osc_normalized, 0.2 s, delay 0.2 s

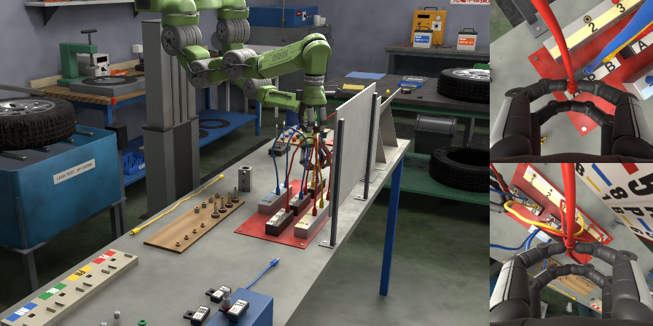R 654 -350 280, -1 0 -100, 65 -76 -1, 9, tips 19 -13 131, 18 12 130, -18 4 130, -18 -7 130. L 604 -110 66, 35 -25 -90, -58 -81 0, 9, tips 18 13 130, 18 -12 130, -18 -5 131, -18 5 131. Base. Camera 1167 -1797 720, -43 84 -34, 89 46 1

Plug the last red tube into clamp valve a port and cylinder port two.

[0.000, 0.000, 0.000, 0.000, 0.000, 0.000, 1.00, 0.000, 0.000, 0.000, 0.000, 0.000, 0.000, 0.000, 0.000, 0.000, 0.000, 0.000, 0.000, 0.025, -0.008, -0.008, 0.000, 0.000, 0.000, 1.00, 0.000, 0.000, 0.000, 0.000, 0.000, 0.000, 0.000, 0.000, 0.000, 0.000, 0.000, 0.000, 0.000, 0.000, 0.000]
